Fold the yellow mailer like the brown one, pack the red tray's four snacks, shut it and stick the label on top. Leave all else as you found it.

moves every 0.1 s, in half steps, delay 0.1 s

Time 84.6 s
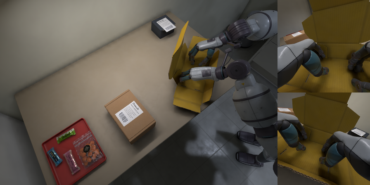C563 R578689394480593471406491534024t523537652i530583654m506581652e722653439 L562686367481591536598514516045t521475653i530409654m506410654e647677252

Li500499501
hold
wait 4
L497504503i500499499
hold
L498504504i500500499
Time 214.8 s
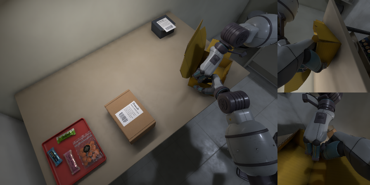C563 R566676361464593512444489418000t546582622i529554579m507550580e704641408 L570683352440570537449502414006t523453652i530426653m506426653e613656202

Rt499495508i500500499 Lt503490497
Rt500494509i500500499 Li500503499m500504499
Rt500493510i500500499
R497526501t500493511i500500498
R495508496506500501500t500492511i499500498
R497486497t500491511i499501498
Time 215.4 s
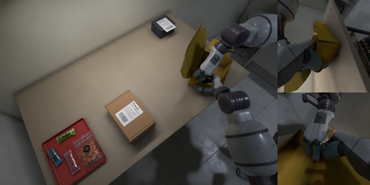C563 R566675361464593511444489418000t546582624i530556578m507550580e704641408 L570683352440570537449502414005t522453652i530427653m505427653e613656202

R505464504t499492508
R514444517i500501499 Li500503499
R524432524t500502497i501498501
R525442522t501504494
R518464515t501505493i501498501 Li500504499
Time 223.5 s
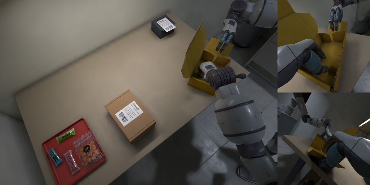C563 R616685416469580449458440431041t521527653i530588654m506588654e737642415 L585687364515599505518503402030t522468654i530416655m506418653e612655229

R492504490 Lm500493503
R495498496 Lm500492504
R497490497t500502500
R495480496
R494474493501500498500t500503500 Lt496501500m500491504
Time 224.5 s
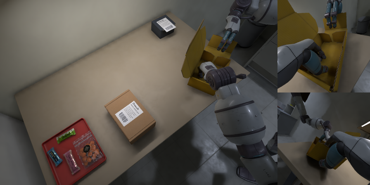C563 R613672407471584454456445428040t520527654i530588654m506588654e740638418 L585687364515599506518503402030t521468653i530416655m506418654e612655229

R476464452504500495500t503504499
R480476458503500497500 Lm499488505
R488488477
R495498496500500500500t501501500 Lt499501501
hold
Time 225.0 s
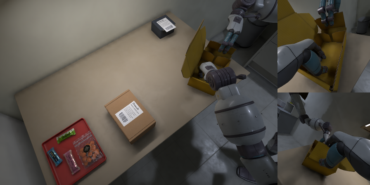C563 R609666399473586456455449427038t522530653i530588654m506588654e739636419 L585687364515599506518503402031t519468653i530416655m506418653e612656228

Rt501500500 Lt500500501m499487506
Lt501501501
hold
R497506501t501500500 Lm499486505
Rt500499500 Lt502501500
Lm499485505
hold
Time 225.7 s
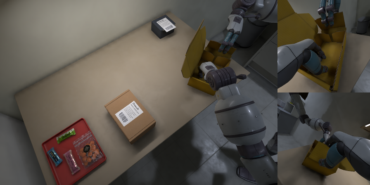C563 R609666399473586456455449427039t522528653i530588654m506588654e739636419 L585687364515599506518503402030t520468653i530416655m506418654e612656228

Lt502501500
R497506503t500499500i500502500m500502500 Lm500484505
R507514523494500504500t500494500i500505500m500505500 L498524499498500495500
R518524548485502509500t500490500i500508500m500508500 L499524497502500496500t501500500
R516538556485502518500t499485500i500510500m500510500 L501524498503498497500m499484505
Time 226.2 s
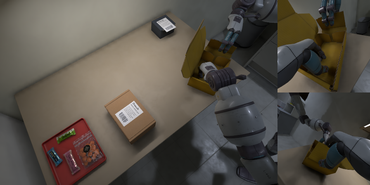C563 R611667403470583453457444429050t522523653i530593654m506593654e740638418 L585687364515599508518505402031t522468653i530416655m506417654e612656227

R506548545493500525500t499483500i500511500m500511500e504530482 Lm499484505
R491550529500498529500t499483499i500511500m500511500 L499524502501500498500
R477546516500498529500t500489500i500511500m500511500
R463530499496498524500t500494500i500511500m500511500 Lt500501500
R451514487493498516500t500495500i500511500m500511500 Lm499488504
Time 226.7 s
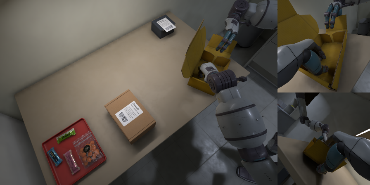C563 R608677409453572449472433431088t521502653i530611655m506610654e737647412 L584687363514599510519507402032t522468653i530416655m506414655e613657226

R456488486493498510500t500496500i500508500m500508500
R467470490490498507500 Lt499500501m499489504
R483460494484496510500
R492466494475494515500e478514486
R493474492469494519500e473522477 Lm499490503
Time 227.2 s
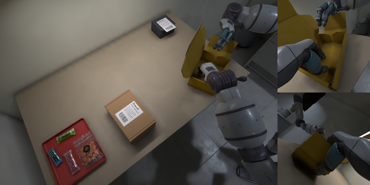C563 R601670405448562441481424438101t521496653i530618655m506618654e729649409 L585687363514599510519507402032t522468654i530416655m506414656e613657226

R490478489468492518500t500501501e465528471 Lt499501500m499491503
R487486485470492517500e457536460
R487492485473492516500e455540453 Lm499492503
R488496488479494512500t500503501e463530461
R493500492486496507500e478516477 L500526500t499500500m499493502
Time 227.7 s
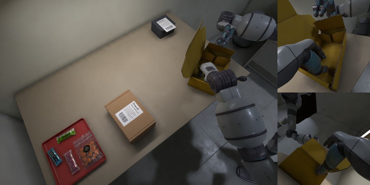C563 R599664401444534424498408460102t522496653i530618655m506618654e719658399 L585687364514599510519507402032t522468653i530416655m505414656e613657226

R495500498t500504500 Lm500493502
Lm500494502
Rt499504500
Lt498500500m500495502
Ri500499500m500499500
R497506503t500505500i500496500m500495500 Lm500496502
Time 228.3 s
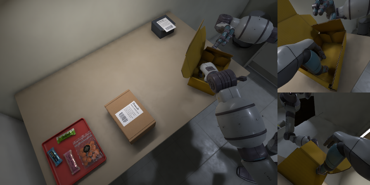C563 R599663400445532423500408462101t521497653i530618655m506618654e718659398 L585687364514599509519507402032t522468653i530416655m506414655e613657226

R497508503t500508500i500492500m500492500
R497510503t500511500i500490500m500490500 Lm500497502
R497510503499500502500t500512500i500489500m500489500 Lm500497501
R498510505t500513500i500489500m500489500 Lm500498501
R498508505t500512500i500489500m500489500
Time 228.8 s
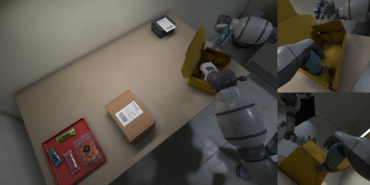C563 R599664401444531423501407462077t521508653i530605655m506605654e717659398 L585687364514599509519507402033t522468653i530416655m506414655e613657227

R498508505t500511500i500490500m500489500 Lm500499501
R497510503t500511500i500495500m500495500 Lt497499500
R497510503500500500500t500510500i500495500m500495500
R497510503t501501500i500498500m500499500 Lm500500501
R497508503t501509499i500491499m500495499
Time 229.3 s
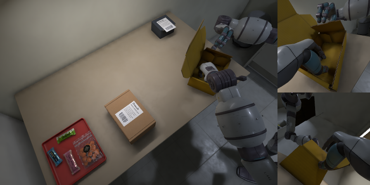C563 R599666402444531423501408462052t521521653i530593655m506593654e716659397 L585687364514599509519506402033t522468653i530416655m506414655e613657227

R497508503t502520496i500484497m500491498 Lm500501501
R497510503500500500500t502526495i500482496m500490498
R497510503t500500501i500506501m500502501
R496508500t500492503 Lm500501500
R494508499502500501500t499485503 Lm500501500
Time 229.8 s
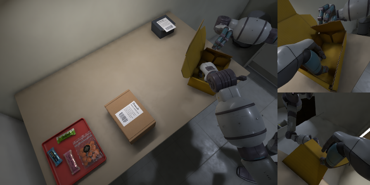C563 R599668402444532423501408461029t522535651i530583653m506587654e716659397 L584687364514599509519506402033t522469653i530416655m506415655e613657227

R494512499504502500500t499485502 Lt497497500m500502500
R494514499508502497500t499483502
R494516499511502496500t499481502
R494516499514504493500t499479502 Lt498498499m500502499
R493512497518506490500t499484501 Lm500503499
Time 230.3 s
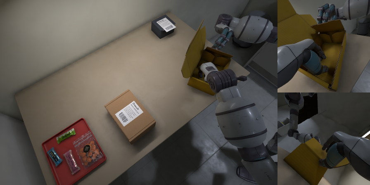C563 R599669402444539427498411454051t521519654i530591655m506591654e718658399 L585687364515599509519506402031t521468653i530416655m506415655e613657227

R493504497522508490500t500499500i500499500
R495504498519506491500t500508499
R496504498512504492500t501510499e519488515
hold
Lm501502500
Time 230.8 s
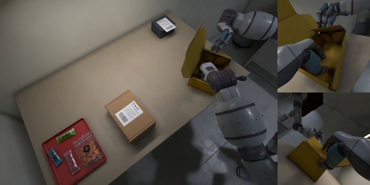C563 R598670402444552436490418443048t521523653i530591655m506591654e723656402 L585687364515599509519506402031t521468653i530416655m506416654e613657227

R497504501500500500500t500502500
R497504503 Lt498498500
R497504503i500498500
Rt500505499i500496499m500498499
R496504498509502495500t500507499i500494499m500497499 Lt497498501m499500501
R491506491529510485500t500505500i500496500 L499524502499502497500
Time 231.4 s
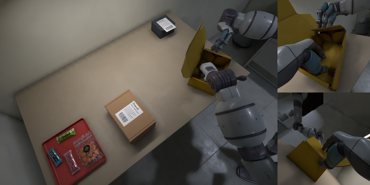C563 R598670402444554437489420441040t522528653i530588654m506589654e725655403 L585687364515599508519506402030t521468653i530416655m506417654e612656227

R489508486549516474500t500503500i500497500m500498500 L499524502497502497500
R488510483558518469500t500503500i500496500m500497501e552444555 L499524502496500498500
R487514485557520471500t500505499i500495499m500497500e541440554 L500524500496500498500t498498500m500499501
R489518486552520478500i500495499m500497500e531446543 Lm500498501
R493516492534512487500t500501500i500498500m500499500 Lt499498499
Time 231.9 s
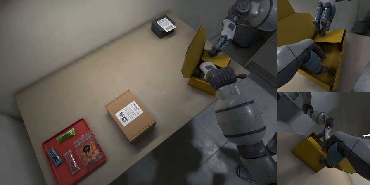C563 R596674400454586478463459416030t522534652i530584654m506585654e735643414 L585687364516599505518503402030t521468654i530416655m506418654e612655229

Rt500501500i500498500m500498500
R497508501503502499500i500498500 Lm500497502
Rt500502500m500498500 Lt499498499
Ri500497500
R497504501m500499500 L497502501500500500500m500496502
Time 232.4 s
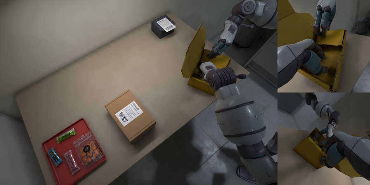C563 R596674399455588485460466415028t521534652i530583654m506583654e736641416 L585687364515599506518503402030t521468653i530416655m506418653e612656228

Rt501503500i500497500m500499500
Rm500498500 Lt501500500m500496502
Ri500497500
Rt500503499i500496499 Lt501501501
R497506501503500499500t500504499m500499500 L500506500m500497502
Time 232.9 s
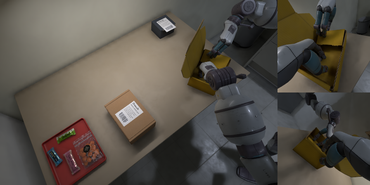C563 R596674399455588485460466415026t521535653i530582655m506581654e737641416 L584687364515599506518503402030t521467653i530416655m506416655e612656228

R499516497521506498500 L500510500
R501528494538514500500 L500514500
R503532493538514504500 L500518500
R502530496531510510500t501502500m500499500 L501520498m499495502
R502528501526508514500t501503500i500498500 L501520498499500497500
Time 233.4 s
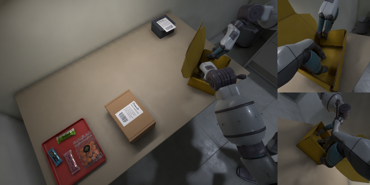C563 R596679399453588512453486413022t521537652i530579654m506580654e742638418 L584687364514599507518504402030t521467654i530416655m506417654e612656228

R502528501524508515500t501504500i500497500m500499500
R502524501519508515500t501504499i500496499m500498499 Lt501501500m499495502
R503524503518506515500t501505499i500493499
R502524505516504514500t501506499i500493499m500497500
R502526505514504513500t501506499i500493499m500498500 Lt502502500
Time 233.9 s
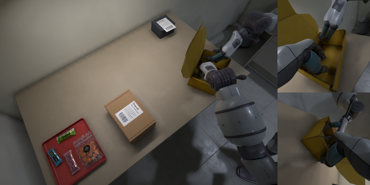C563 R597682400443577529449495414017t521541652i529579654m506577653e750639417 L585687364515599507518505402030t520467653i530416655m505416654e612656228

R503524508512504512500t501506499i500492498 Lm500496502
R502522510509504509500t502508498i500491497m500497499
R500518509506502505500i500491498 Lt502502500
Rt502507498i500491498m500496499 Lt502502500m500495502
Rt502508498i500491498
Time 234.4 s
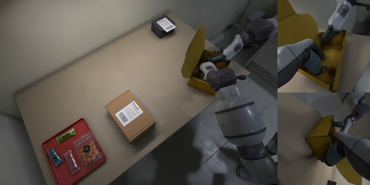C563 R597684400438570536448497415011t521544651i529575654m506575653e754641416 L584687364515599508518505402030t521467653i530416655m506416654e612656228

Rt502509498i500490498m500496499
Rt502510497i500490497m500496499 Lt502502501
Rt503511497i500489497m500495499
Rt503513496i500488496m501494498 Lm499495503
Lt502503501
